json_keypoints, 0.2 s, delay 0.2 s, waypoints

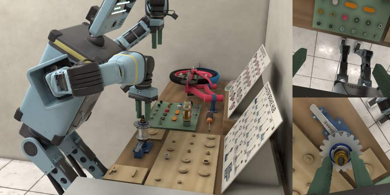R 391 -195 137, 0 0 -100, -91 41 0, 30. L 354 213 354, 0 0 -100, 0 -100 0, 110. Base. Camera 715 -1389 627, -24 92 -32, 97 25 -1
{"right": {"points": [391.3, -195.4, 257.2, 414.2, -205.5, 137.2, 368.2, -184.7, 137.3]}, "left": {"points": [353.9, 213.0, 473.8, 354.2, 148.1, 353.8, 353.8, 278.1, 353.8]}, "base": [0.0, 0.0, 0.000]}

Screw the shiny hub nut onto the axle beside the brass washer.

{"right": {"points": [390.3, -194.9, 282.2, 414.1, -205.5, 162.4, 368.3, -184.6, 162.0]}, "left": {"points": [354.2, 212.1, 473.9, 354.5, 147.2, 353.9, 354.1, 277.2, 353.9]}, "base": [0.1, 0.3, 0.000]}
